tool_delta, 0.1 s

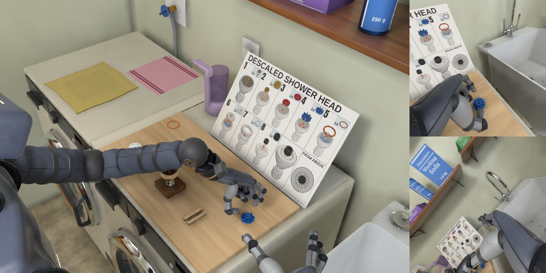R 134 615 454, -8 10 99, 100 7 7, 96, tips 15 -12 123, 21 106 124, 4 106 125, -13 107 122, -28 104 102. L 112 870 732, 20 90 -39, -89 0 -46, 27, tips 16 -18 107, 17 -76 108, 6 -44 74, -10 -40 66, -21 -39 59. Camera 930, 0 64 76, 100 0 0

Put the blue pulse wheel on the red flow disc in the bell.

R500500500 L494496512500500500499t500500500i500500500m500500499r500500500l499500500
